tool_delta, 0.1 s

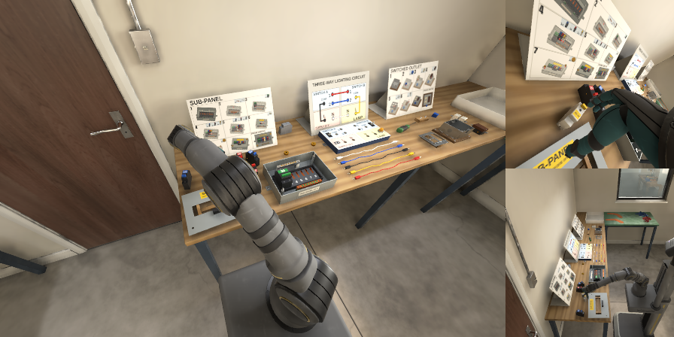R -163 546 532, -3 100 -5, 64 5 77, 72, tips 13 -3 105, 18 81 105, 3 82 105. Base. Camera 682, 0 74 68, 100 0 0

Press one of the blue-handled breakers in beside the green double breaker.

R550460502497498449499t500500500i499501500m500500500
